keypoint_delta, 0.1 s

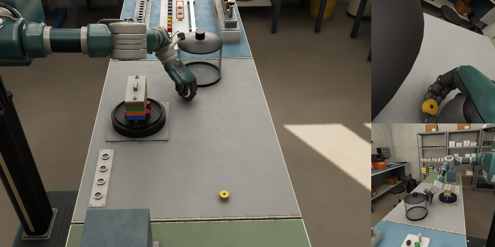R -5 813 1120, 0 100 0, 78 0 -62, 17, tips 16 31 124, 24 63 125, 6 62 125, -10 40 64, -21 40 57. Base. Camera 832, 0 65 76, 100 0 0

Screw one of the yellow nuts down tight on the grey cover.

R493469492512500491489500510t502519494i498490497m500491496r500500497l500500499 B500500500
